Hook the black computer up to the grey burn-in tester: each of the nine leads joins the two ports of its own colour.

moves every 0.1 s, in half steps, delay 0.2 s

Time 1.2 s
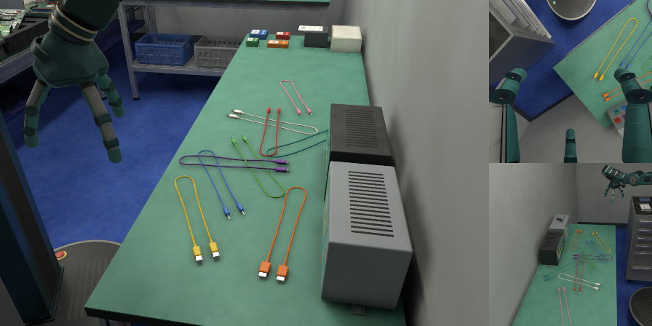C534 R437577388500600500598500521148t500416653i573542653m427542653e411522442

hold
R508508505499500497500
R520524513498500492500
R536540525497498486500
R549554535497498482500
R559564549499498476500
R565572562499498471500
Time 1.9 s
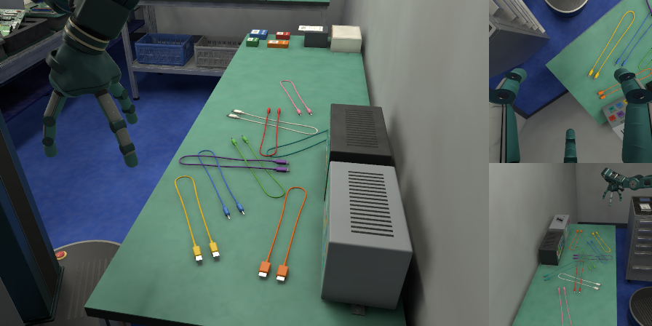C534 R445586393510600498597491522148t500416653i573542653m427542653e411531446

R564572575499498468500
R557568586500498467500
R549562595502498466500
R541554604505498465500
R531544612507496467500
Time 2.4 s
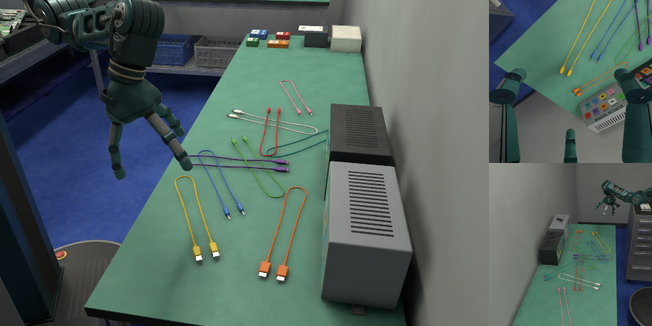C534 R461603411535594498591466524148t500416653i573542653m427542653e408551458

R521534617510496466500
R510524620511496467500
R499514622513496468500
R489502623515496469500
R478494621515496472500
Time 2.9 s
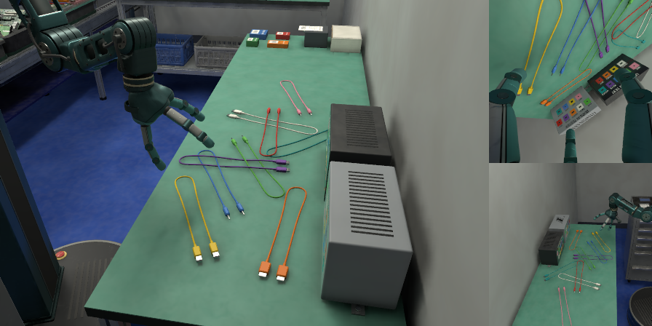C534 R468612444562578506575438523148t500416653i573542653m427542653e395573478

R475486607515496476500
R473484587514496481500
R478486564511496486500
R483488546506496490500
R490492524504498493500
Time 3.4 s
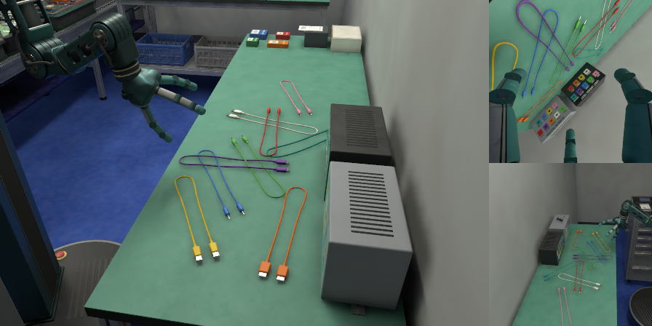C534 R462609473578561517559421515148t500416653i573542653m427542653e375584495

R496498510
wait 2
Rt500501500i499499500m501499500
Rt500506500i492496501m508496501
Rt500525506i476486506m524486506
Rt500536507i476486505m524486505
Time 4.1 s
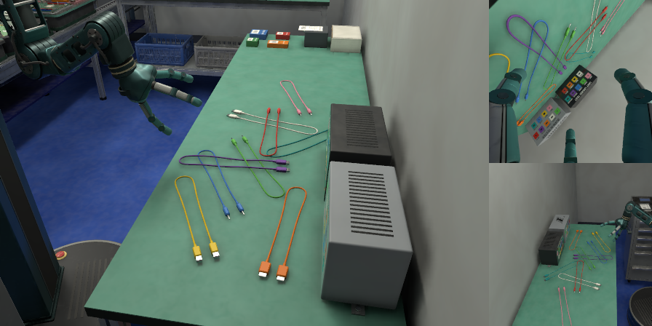C534 R460608478580557519555418514148t500417653i572541653m428541653e370585498

Rt500536504i476486503m524486503
Rt500540497i476486500m524486500
Rt500541488i476486497m524486497
Rt500540482i479488496m521488496
Rt500536475i486492495m514492495
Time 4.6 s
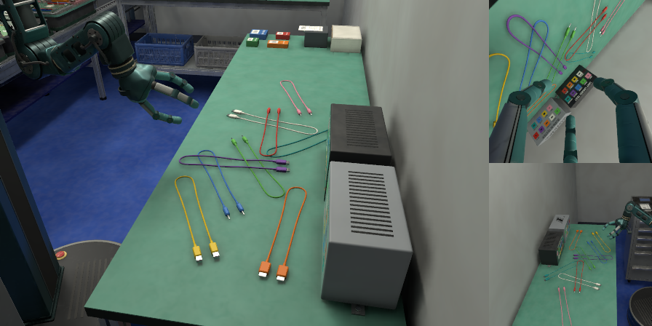C534 R460608478580557519555418514061t500469657i537521658m463521658e370585498

Rt500530473
Rt500523476
Rt500518480
Rt500510483
hold
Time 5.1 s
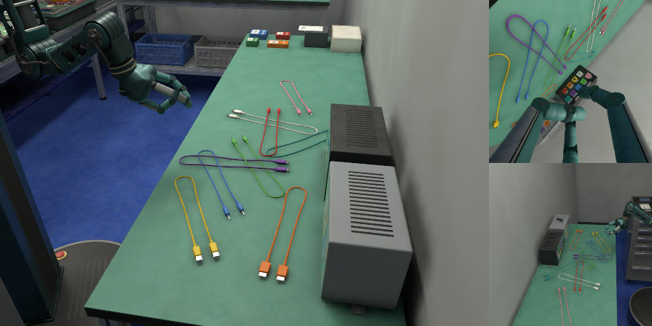C534 R460608478580557519555418514028t500522621i520511652m480511652e370585498

Rt500501492 B503500493
B508500482
B513500468
R504502498 B518499457
B523499446
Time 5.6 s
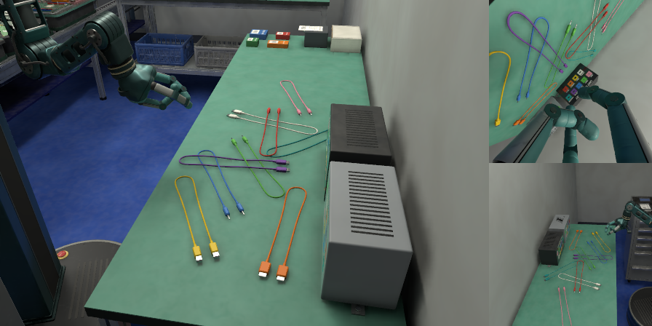C534 R461608474581557516556418512033t500529604i520511652m481511652e373585497

B526499439
Rt500500501 B529498432
R499500497 B531498427
Rt500500502 B532498426
B531498426
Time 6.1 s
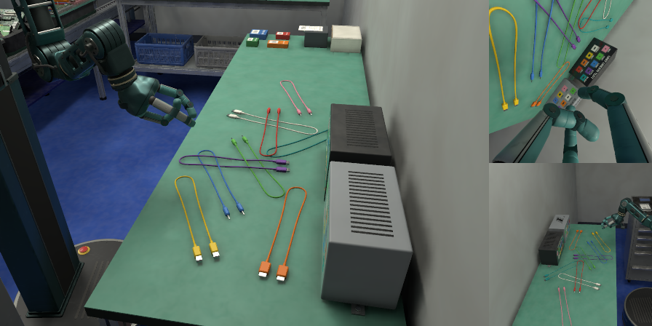C534 R466608448582557498557418499033t500529605i520511652m481511652e386585490

B530498427
B528498433
B526498441
B522498449
B517499460
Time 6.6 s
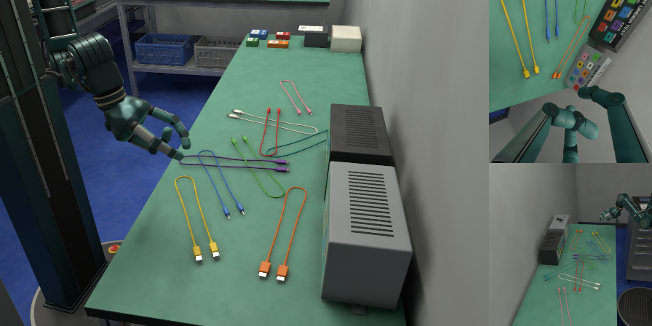C534 R464608419579557478555418485033t500529606i520511652m481511652e395585481

R499498502 B512499472
R500498504 B507499484
hold
hold
hold
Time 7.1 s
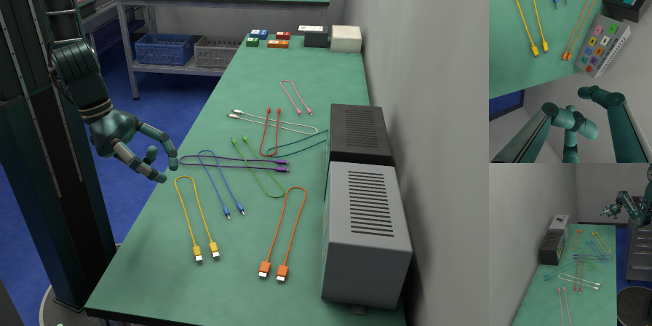C534 R460608403575557467552418477033t500529607i519511652m481511652e400585474

hold
hold
hold
hold
hold
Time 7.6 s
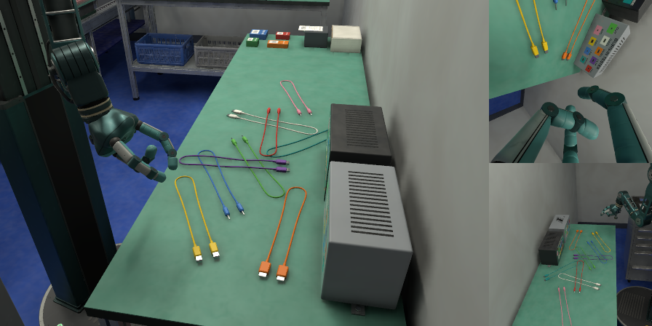C534 R460608403575557467552418477033t500529606i519511652m481511652e400585474

hold
R519488496500504500500 B500500500
R543478492500512500500
R568472486501530503500
R590472481504548505500
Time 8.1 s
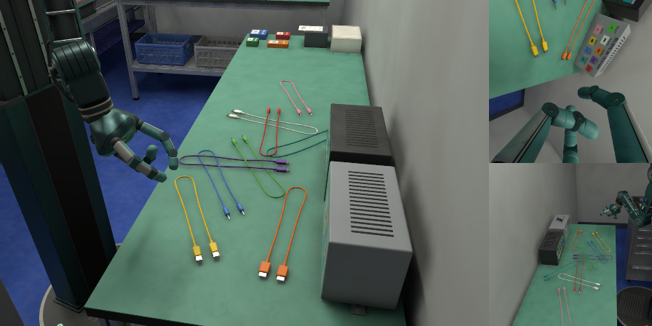C534 R461607403575557466552418476033t500529606i519511652m481511652e401585474

R610476479506564506500
R621484477506576506500
R618490477505574503500
R610494479506568502500
R595496480506560502500
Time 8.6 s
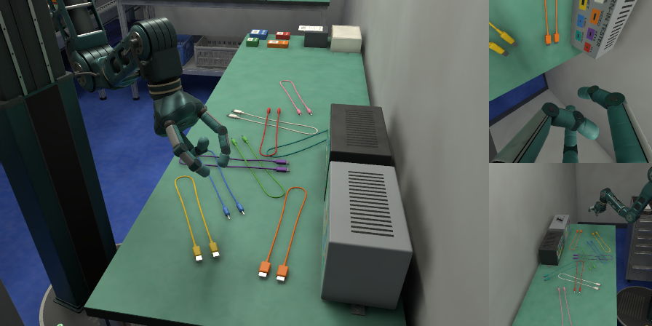C534 R489600396543562434534421449033t500529606i519511652m481511652e427576463

R581498480504550500500
R568500482503540499500
R555500485503526499500
R539500487503512499500
R519500493
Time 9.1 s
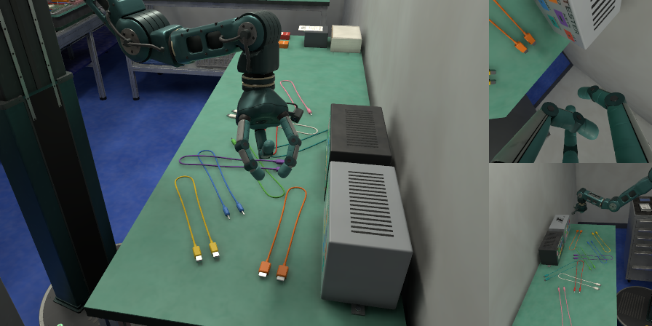C534 R512600391507564424507424436033t500529606i519511652m481511652e454553455

R504500498501500498500
hold
R498500499
hold
R500506500
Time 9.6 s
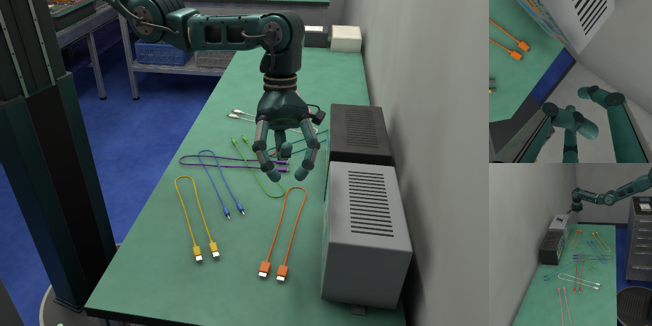C534 R516600390505565424504424435033t500529606i519511652m481511652e456549454

R500516500e500516500
R500528500e500530500
R500536500e501538498
R501544498e501538498
R500550500e500540500
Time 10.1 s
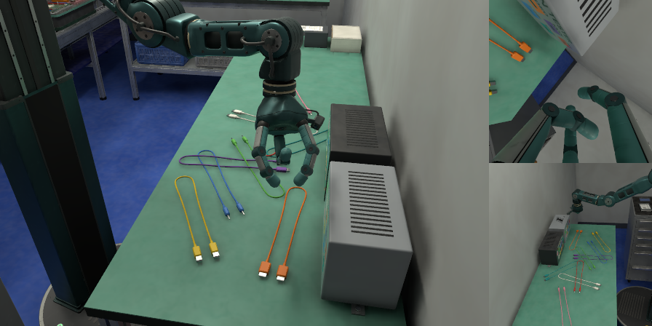C534 R516604390505565424505424435033t500529606i519511652m481511652e456555454

R500544500e500540500
R500540500e500540500
R500538500e500540500
R500540500e500540500
R500538500e500540500
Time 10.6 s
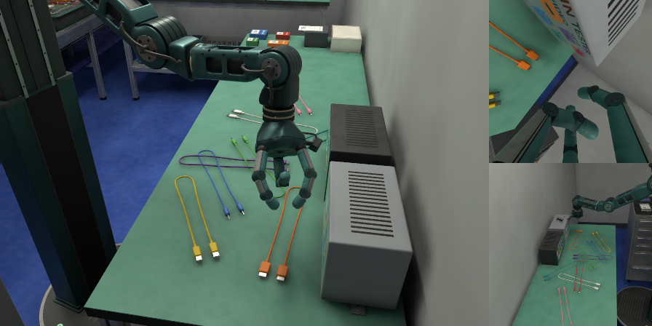C534 R516617390505565424505424435033t500529607i519511652m481511652e456566454

R500538500e500540500
R500538500e500540500
R500540500e500540500
R500540500e500540500
R500540500e500540500
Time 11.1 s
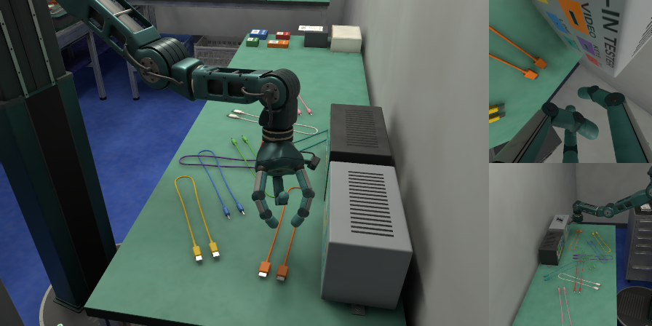C534 R516627390505565424505424435033t500529606i519511652m481511652e456575454

R500538500e500540500
R500540500e500540500
R500540500e500540500
R500538500e500540500
R500538500e500540500
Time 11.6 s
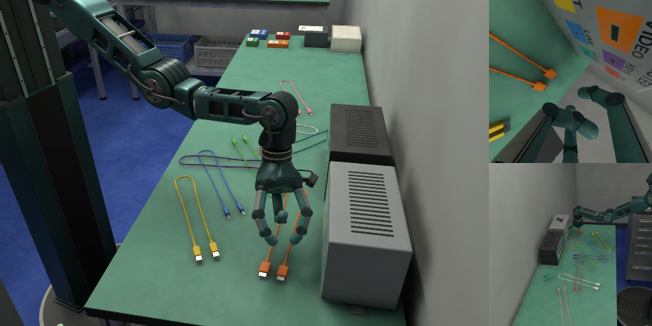C534 R516639390505565424505424435033t500529606i519511652m481511652e456588454

R500536500e500540500
R500528500e500540500
R500516500e500528500
hold
hold
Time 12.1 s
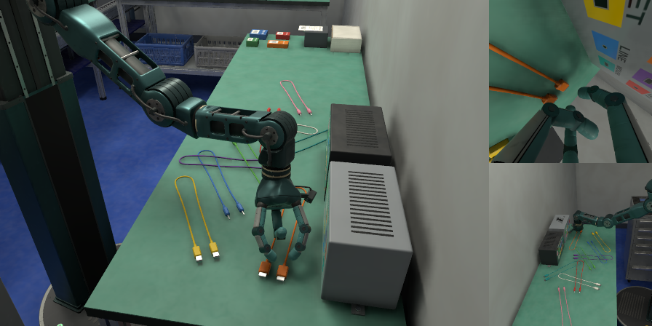C534 R516648390505565424504424435033t500529606i519511652m481511652e456598454

hold
hold
Ri504502500m496502500
hold
hold
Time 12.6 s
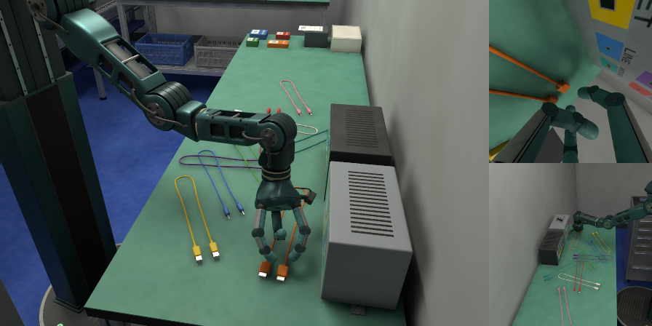C534 R516648390505565424504424435033t500529606i519511652m480511652e456598454

hold
hold
hold
hold
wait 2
R506516502500504500500
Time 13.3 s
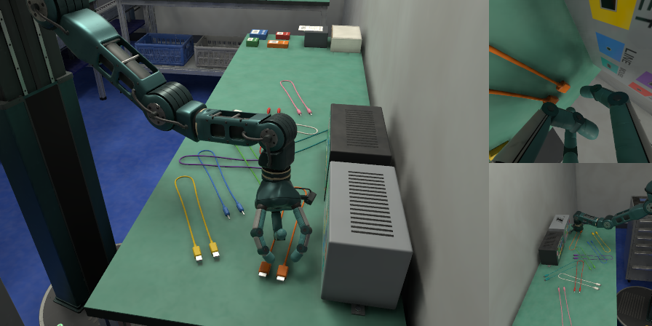C534 R516648390505565424505424435038t500529606i523513652m477513652e456598454

R513530501503506499500
R509532501
R503528499
R500518500
R500508500
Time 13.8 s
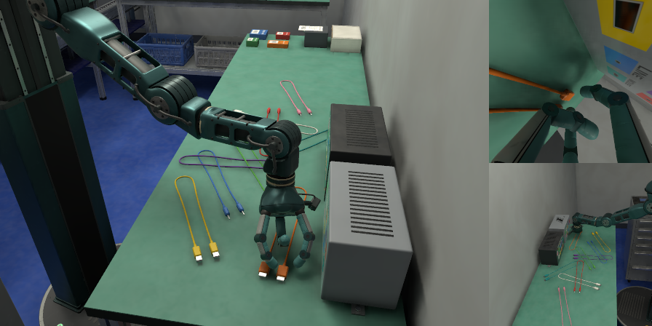C534 R518654390503566425503425434039t500529606i523513652m477513652e459593453

R496506500
R493504500
R494504501
Rm498501501
Rm497502501
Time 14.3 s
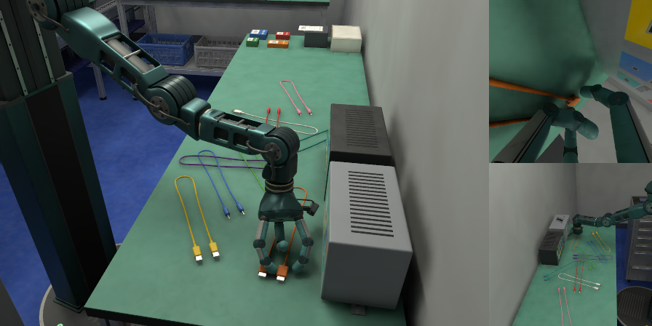C534 R517656390503566425503425434038t500529606i523513652m477513652e458594453

hold
Ri491495500
Ri490494501m510494501
Ri490494501m510494502
Ri491495499m509495501
Ri487493497
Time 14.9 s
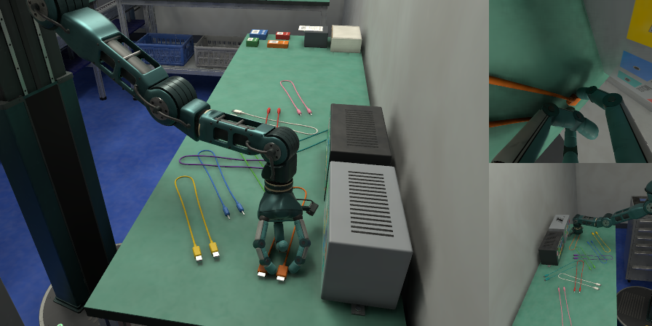C534 R517656390503566425503425434030t500529606i516509654m480511654e458594453

Ri486492496m506497499
Ri485492495
Rm508496497
Ri488493495m509495496
Rm510495496
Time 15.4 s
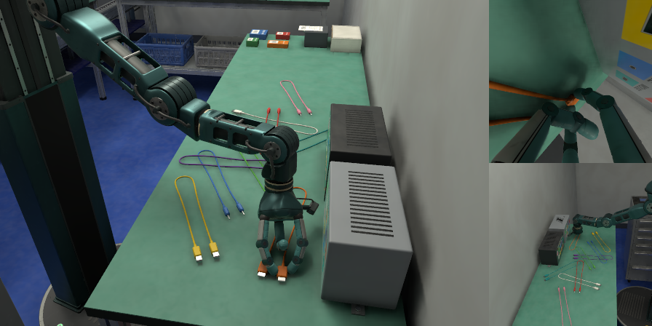C534 R517656390504566425502425434028t500529607i513508655m480512657e458595453

Ri488494495
hold
hold
R496486502
R497464512
R507448538500490500500
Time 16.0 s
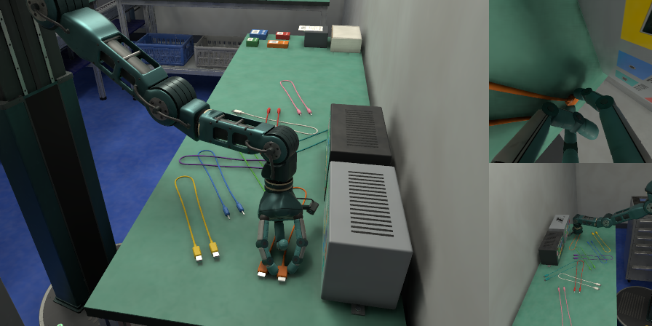C534 R517655390503566425502425434028t500529606i513507656m480512656e458595453

R508450569497478501500
R508466597497458501500
R509482614498440499500
R507494616497432498500
R506500610495430497500
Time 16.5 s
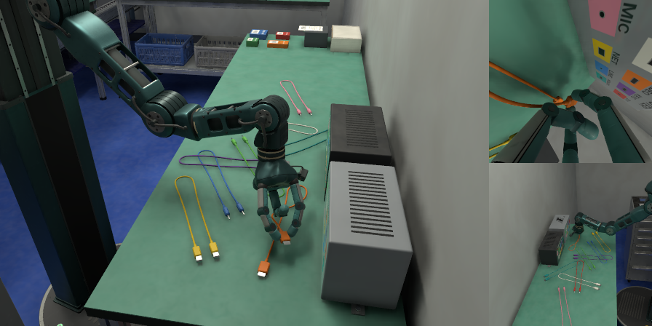C534 R519644411526565429522424438027t500529606i509505655m478513657e449611465

R508502607495428497500
R509500605495428497500
R513500603497430498500
R514502601498430499500
R517502605498430499500
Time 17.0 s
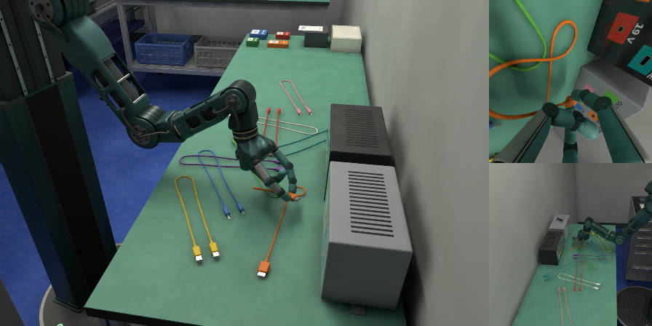C534 R523644441567561459552421468027t500529606i509505654m478513657e436623476

R520502603497434501500
R531504590499450502500
R539506569501468506500
R542508538501484506500
R538506515501496506500
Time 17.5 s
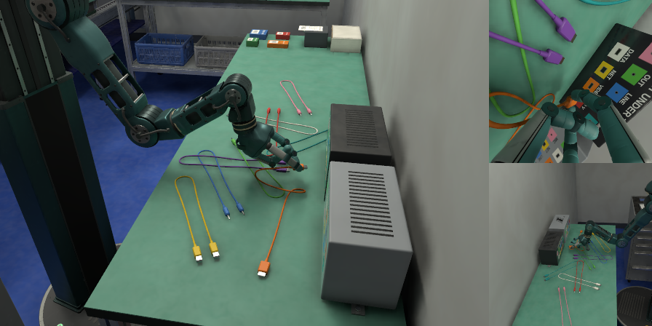C534 R530645468578563497563422499027t500529607i509505654m478513657e438623480

R521504501
R506500499
hold
hold
R505500503503510502500
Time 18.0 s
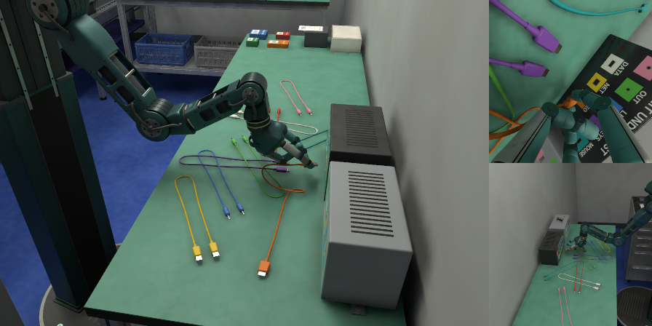C534 R535646470576564499564424500027t500529606i509505654m478513657e442620480

R510498504507520504500
R511496505507524504500
R511496505508524503500
R511498505508522503500
R511498505507520504500
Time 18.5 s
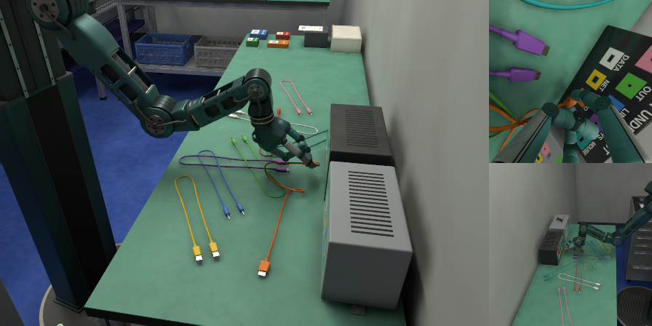C534 R537646470574567491565425487027t500529606i509505654m478513657e445618481

R508498503503514502500
hold
R500498500500500500500
hold
hold
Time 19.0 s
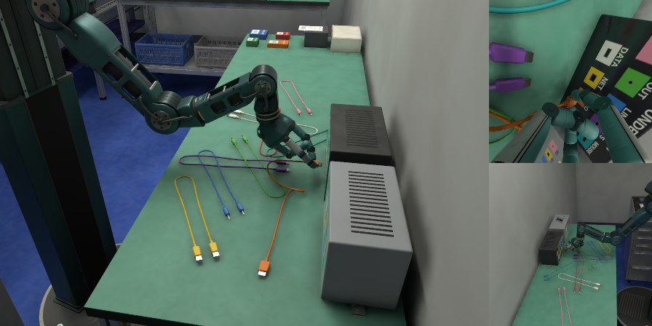C534 R539645471571568484564427476027t500529607i509505654m478513657e448616482

R504498498502498501500
R508498495
R509498496501498503500
R508500498
R508500498
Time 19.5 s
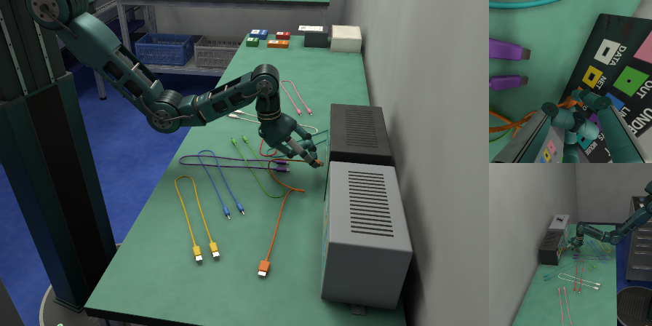C534 R541645470571569486566428477027t500529606i509505654m478513657e450615481

R508500498
R510500499
R510500499
hold
hold
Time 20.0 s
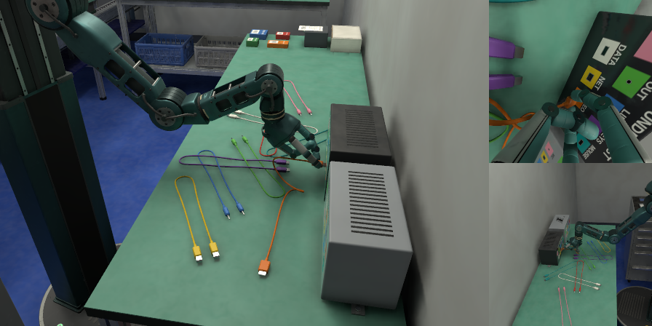C534 R542645470570570486566429477027t500529606i509505654m478513657e451613481

hold
R500502500
R492502502
R486502503
R483500504
